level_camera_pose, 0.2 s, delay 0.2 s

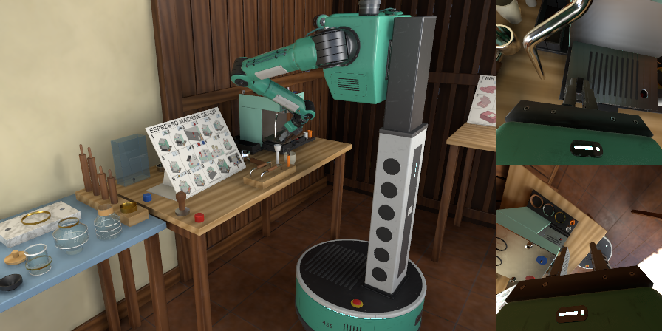R 364 224 2062, 0 100 0, 99 0 10, 40. L 158 550 1836, -50 75 44, 64 -3 77, 12. Base. Camera 628, -1 35 94, 100 2 0
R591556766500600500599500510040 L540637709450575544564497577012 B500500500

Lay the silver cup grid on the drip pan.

L539639709450575544563496577000
